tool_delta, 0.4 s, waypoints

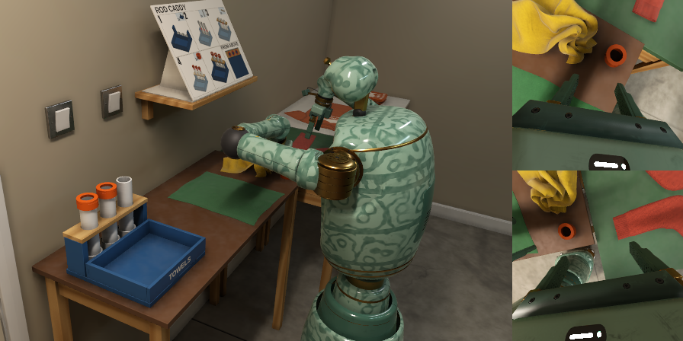R 271 630 1771, -18 98 8, 43 1 90, 110. L 125 713 1624, 8 87 49, 98 1 -18, 67. Base. Camera 805, 3 42 91, 100 -7 0

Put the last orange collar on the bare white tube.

R500506500 L547537555491500516500 B500500500
